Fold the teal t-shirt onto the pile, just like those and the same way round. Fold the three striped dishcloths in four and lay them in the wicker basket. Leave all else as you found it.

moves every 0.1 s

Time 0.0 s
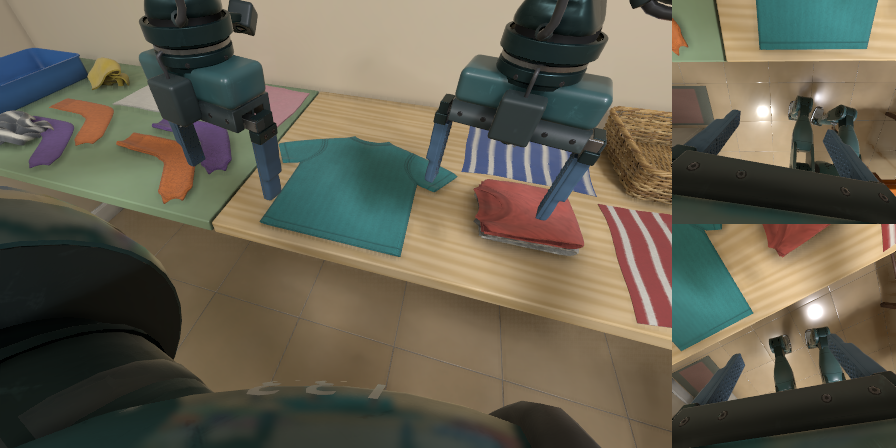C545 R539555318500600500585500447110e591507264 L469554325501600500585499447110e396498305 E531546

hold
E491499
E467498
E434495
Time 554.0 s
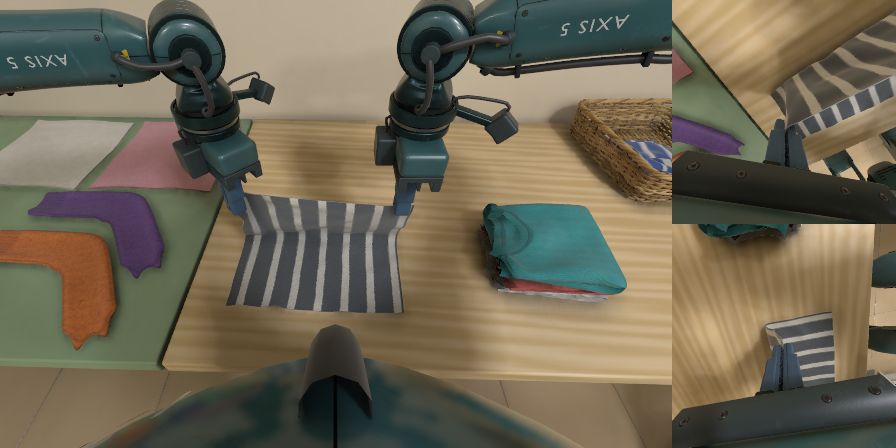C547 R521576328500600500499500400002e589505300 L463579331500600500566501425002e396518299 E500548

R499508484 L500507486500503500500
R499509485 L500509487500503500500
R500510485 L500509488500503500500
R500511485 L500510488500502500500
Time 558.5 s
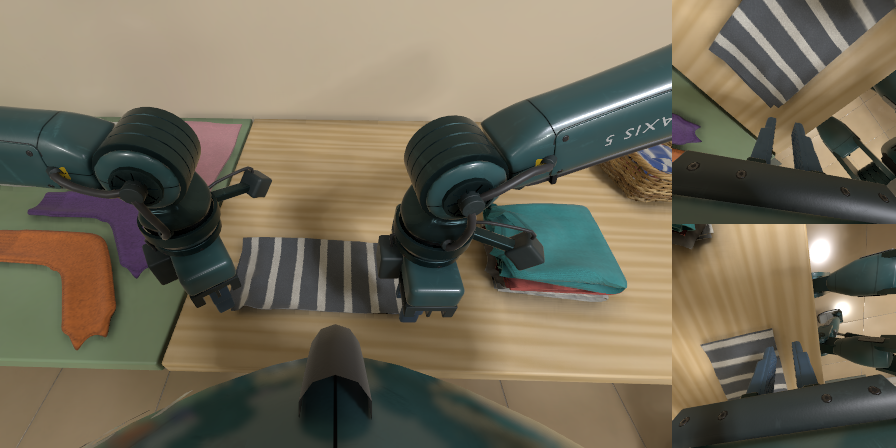C547 R520589299500600500499500400022e590506300 L462589302500600500553501415022e388522294 E500548

R500500503500495500500 L494493500500497500500
R500499505501492500500 L490488500500495500500
R500499506501489500500e500498499 L486484501500494500500e488491485
R501498507501486500500 L483480501500492500500
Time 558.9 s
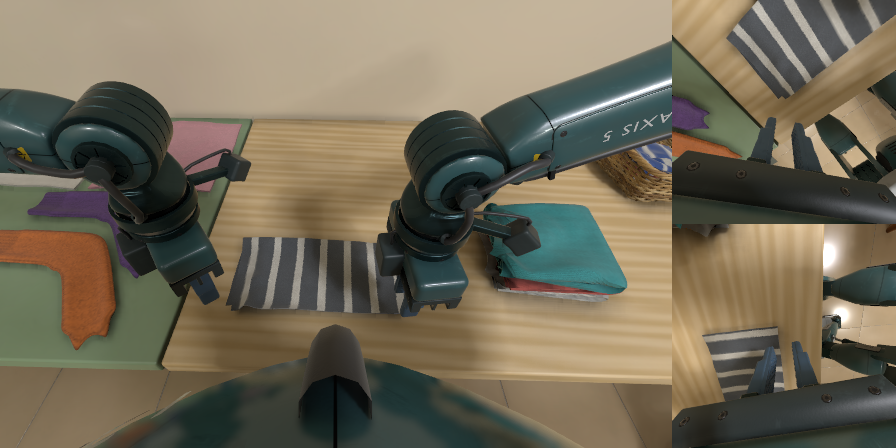C547 R520589301500600501512501401022e590506300 L457583302500600501559501420022e385520290 E500548

R501498508500483500503 L480478501500491500503
R501499509500482500500 L478477501500490500500
R500500509501483500500 L478478502500490500500
R500500509501483501500 L479480502499490500500
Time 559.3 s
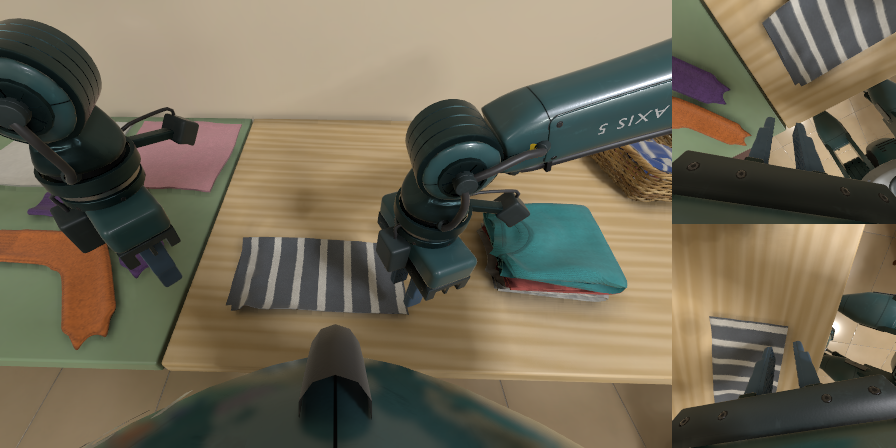C547 R520588304500600502537502407025e591507300 L448574303500600501571500429025e378518281 E500548

R501499509501482501500 L479481503499490500500
R501499509501482500500 L478483504500489500500
R500500509501483500500 L478485504500489500500
R500500509500483500500e501501500 L478487505500490500500
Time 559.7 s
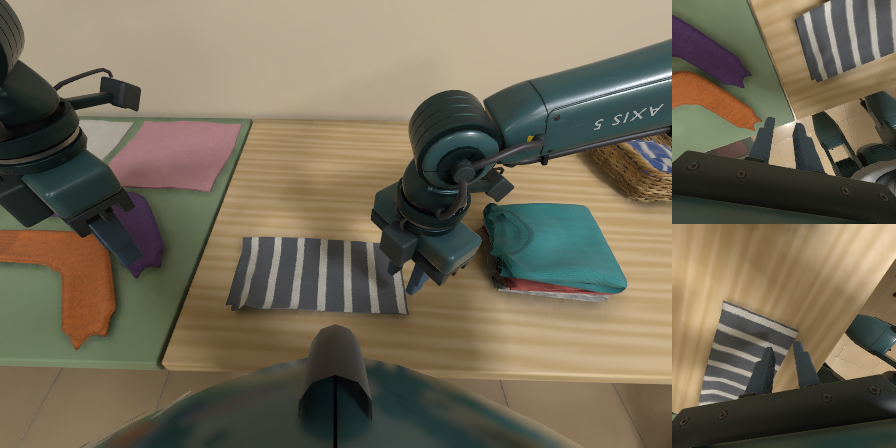C547 R521588308499600503560503420025e593509299 L439567305501600500581500441025e373519272 E500548

R501500509500482500503e502502500 L479488505500490501500
R501500509501482501500e503502499 L478488505500490501500
R501502509501483501500 L478488505500490500503
R500502509500483501500 L478489505500490500500
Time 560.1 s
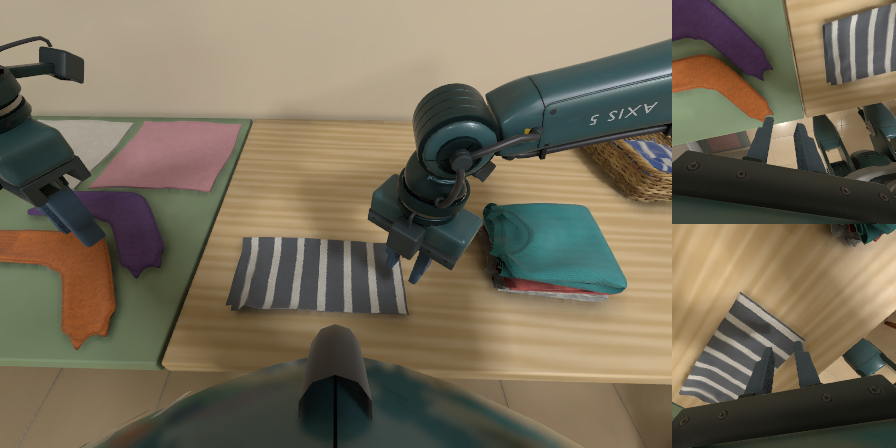C547 R521588312497600503579504438028e594510299 L430562307501600500589500454028e369520266 E500548

R500503509500482501500 L478490506500490500500
R501504509500482501500 L478490507500490501500
R501506509501483500500 L478490506500490501500
R500506509501483500500 L478491506500489500500
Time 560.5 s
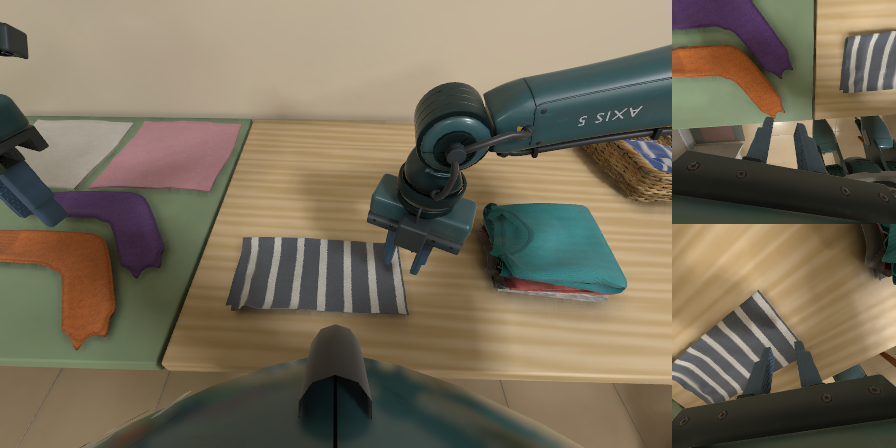C547 R521590316495600502592505461028e594513300 L420557310500600500595500467028e367522262 E500548

R500507508500482501500 L477492507500489500500
R501507509500482501500 L478494507500490500500
R501508509500483501500 L479495507500490500500
R500507508501485500500 L481496507500491501500
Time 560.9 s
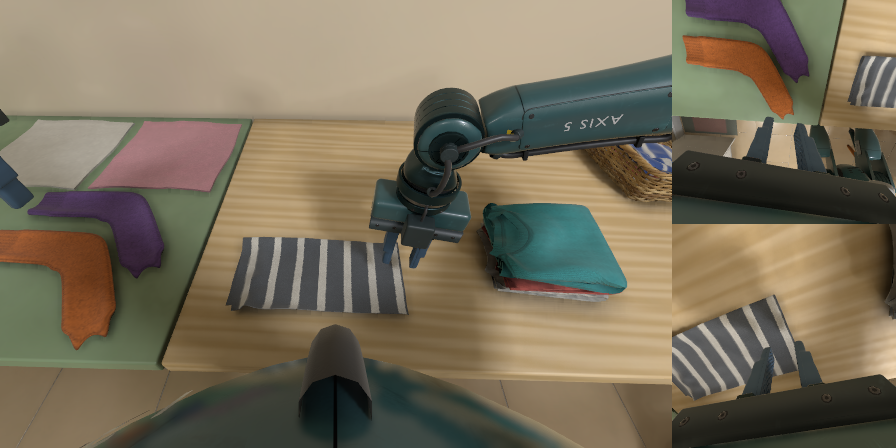C547 R521593320494600501599506485028e595517301 L411555314501600500598500482028e366524259 E500548

R500506507501487500500e498502502 L483497506500493501500e499498495
R500505505500490500500e499500501 L488498505500495500500
R500503503500494501500 L491499503500496500500
R500501501500497500500
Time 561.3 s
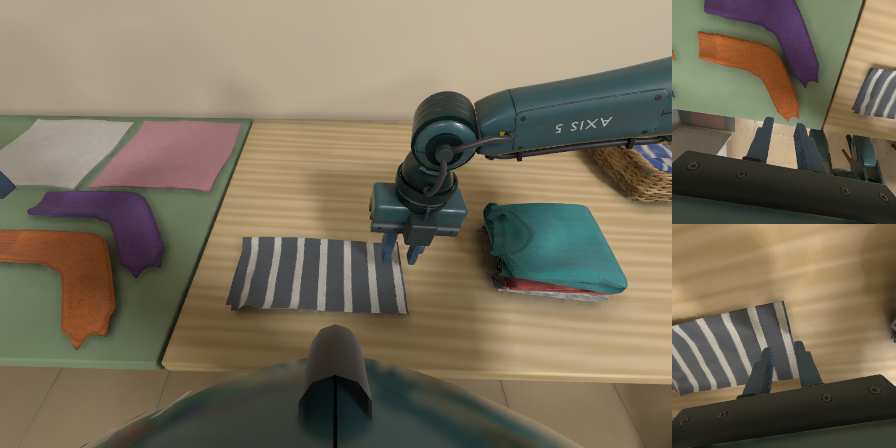C547 R521595322493600500600507498028e594518301 L406554315500600500599500489028e366523257 E500548

R501500501500499500500 L499500501
R500500500
hold
R500501500
R501505500
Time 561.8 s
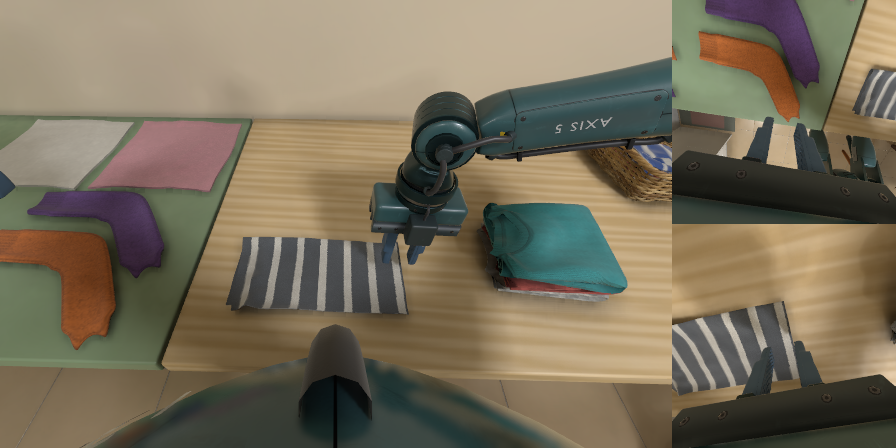C547 R522595322493600500600507499028e594518301 L406554316500600500599500489028e366523257 E500548

R501509500
R502511499
R502512499
R502512499
